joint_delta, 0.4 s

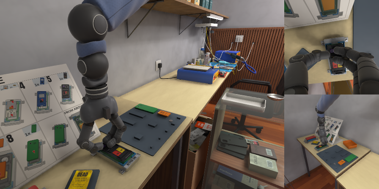R joints 96 -5 -120 99 -59 1 -78, 598 207 811, 1 0 -100, 2 -100 0, 7, tips 0 -16 159, 15 14 161, -15 14 160. Torso joints 741. Camera 208 387 1150, 69 -62 -37, -67 -74 -2

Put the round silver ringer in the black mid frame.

R520552504590520411533510t500496500i500505499m500505500
